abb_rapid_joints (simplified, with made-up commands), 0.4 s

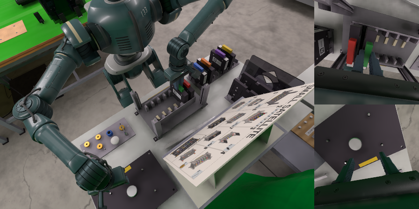R joints 88 53 -90 71 -90 88 -146, 543 -387 113, 0 0 -100, -27 -96 0, 62. L joints 117 21 -114 115 -72 68 85, 358 45 151, 0 1 -100, 0 -100 -1, 14. Torso joints 364. Base. Camera 731 -255 763, -49 23 -84, 57 81 -11
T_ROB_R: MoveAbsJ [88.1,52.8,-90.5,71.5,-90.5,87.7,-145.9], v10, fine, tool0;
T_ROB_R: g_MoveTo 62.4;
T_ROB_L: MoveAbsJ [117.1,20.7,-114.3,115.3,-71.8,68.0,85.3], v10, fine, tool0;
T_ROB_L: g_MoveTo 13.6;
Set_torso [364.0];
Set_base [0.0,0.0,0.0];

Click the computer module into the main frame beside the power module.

T_ROB_R: MoveAbsJ [88.2,52.9,-90.5,71.6,-90.5,87.8,-145.9], v10, fine, tool0;
T_ROB_L: MoveAbsJ [117.5,21.0,-113.9,115.4,-71.3,68.5,85.1], v10, fine, tool0;
T_ROB_L: g_MoveTo 0.0;
Set_base [0.0,-0.1,0.0];
